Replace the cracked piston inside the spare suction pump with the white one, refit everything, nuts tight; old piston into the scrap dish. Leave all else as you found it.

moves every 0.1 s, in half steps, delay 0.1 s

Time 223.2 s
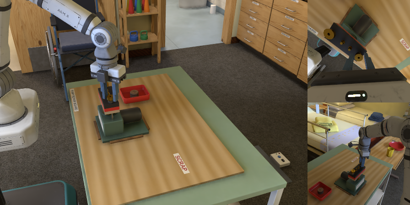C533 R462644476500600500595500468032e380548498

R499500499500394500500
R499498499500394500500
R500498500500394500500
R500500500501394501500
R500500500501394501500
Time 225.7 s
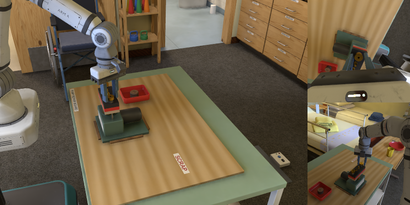C533 R462644476500600500426500433029e381548498

hold
hold
hold
R500498500499546499500
R500498500499592499500
R500498500499610499500
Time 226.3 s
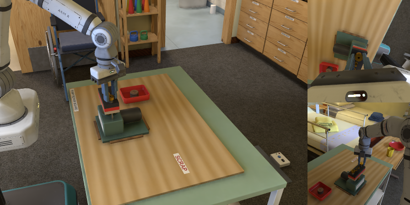C533 R462644476500600500418500443023e381548498

R500498500499610499500
R500498500499610499500
R500498500500610500500
R500498500500610500500
R500500500499610501500
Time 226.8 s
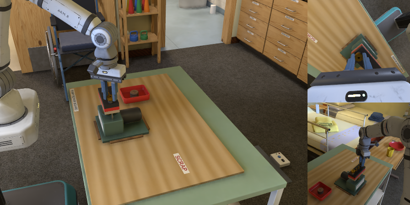C533 R462644476500600500408500539023e380548498

R500498500499610501500
R500498500499610501500
R500498500500610500500
R500498500500612500500
R500500500499612501500
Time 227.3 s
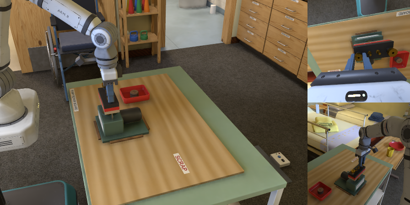C533 R462644476500600501485500599023e380548498

R500500500499610501500
R500498500497610500500
R500498500497610500500
R500498500499610501500
R500498500499610501500
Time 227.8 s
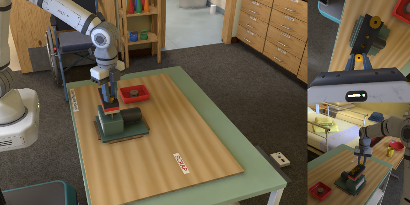C533 R462644476500600500576500565023e380548498

R500498500499612501500
R500498500499612501500
R500498500499610501500
R500498500499604501500
R500498500500566500500
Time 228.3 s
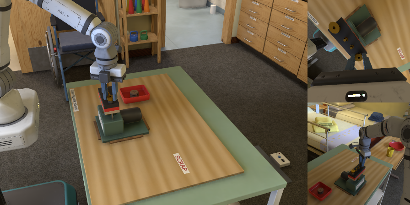C533 R462644476500600500595500469023e380548498

R500498500500526500500
hold
hold
R500498500500526500500
R500498500500550500500
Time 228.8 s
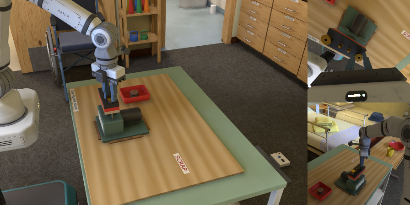C533 R462644476500600500582500443023e381548498

R500498500500560500500
R500498500500556500500
R500498500500536500500
R500498500499516501500
hold
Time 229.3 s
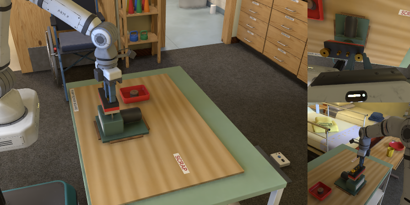C533 R462644476500600501552500415023e380548498

hold
R500498500499530499500
R499498499499552499500
R500498500500542500500
hold
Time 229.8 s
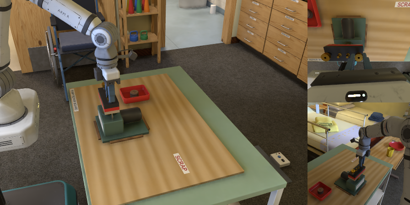C533 R462644476500600500535500406023e380548498

hold
hold
R500498500500504500510
hold
hold
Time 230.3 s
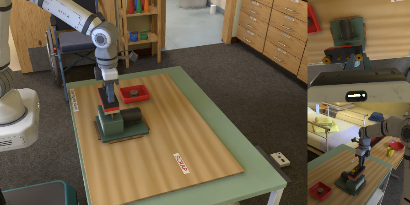C533 R462644476500600500529500404028e381548498

hold
R499488501
R497466503500498500500
R492460521500478500500
R482476552500444500500
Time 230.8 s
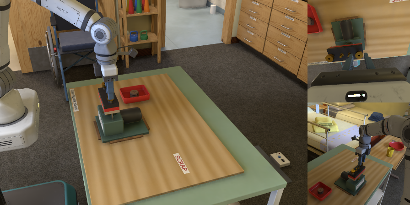C533 R462639476500600500530500405033e379547498

R474492578500416500500
R469498591500404500500
R471502581500414500500
R479510560501436501500
R488512535501462501500
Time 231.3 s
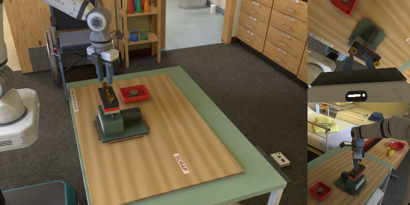C533 R455638496500600499586499449033e370545504

R496506514503484500500
hold
R500500500500500500500
R500500500
hold
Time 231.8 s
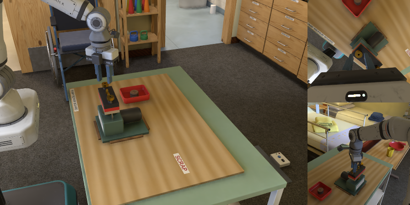C533 R455639499500600500592500460033e369544505

R499508499
R500526500
R500530500500500500467
R500516500
hold
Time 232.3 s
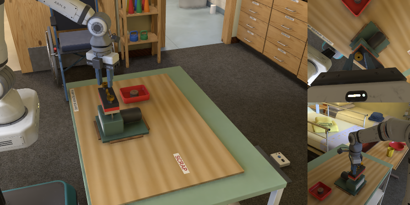C533 R454644499500600500592500460032e371545505

R500500500
hold
hold
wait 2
R500500500500522500500
R500500500500540500500
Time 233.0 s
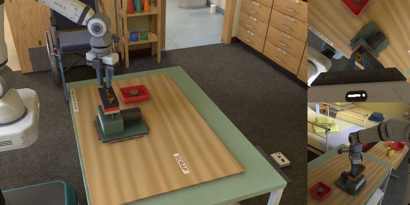C533 R454644499500600500591500459023e371545505

R500500500500532500500
hold
hold
R500500500500504500511
hold
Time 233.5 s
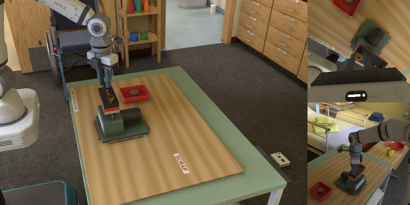C533 R454644499500600500583500444023e371545505

hold
hold
R500496500
R500474500
R499448501500500500540
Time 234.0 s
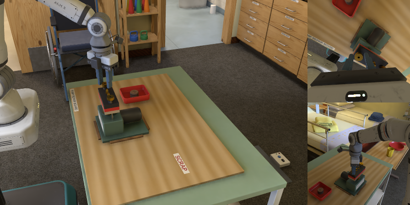C533 R454643499500600500582500443034e371545505

R494428505500500500540
R490422512500500500537
R479420524
R466420537
R460420545
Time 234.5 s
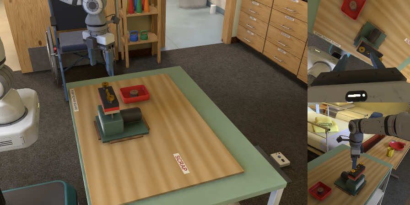C533 R451623503500600500582500443074e362543506

R460424545
R467438535
R475454526
R488476514
R497492506
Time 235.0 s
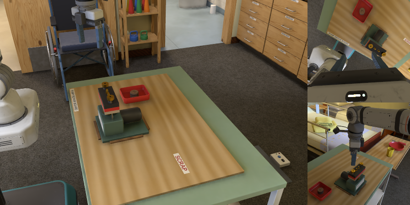C533 R442607513500600500582499443080e350542506

hold
hold
hold
hold
hold
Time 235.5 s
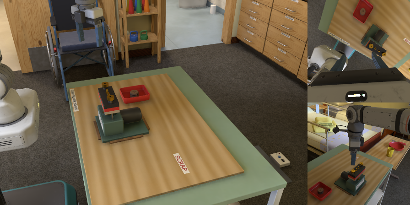C533 R442607513500600500582500443080e350542506

hold
hold
hold
hold
hold
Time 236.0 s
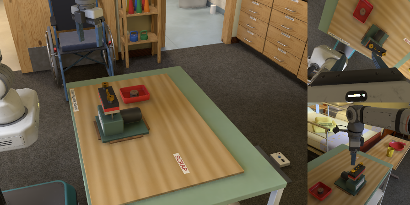C533 R442607513500600500582500443080e350542506

done
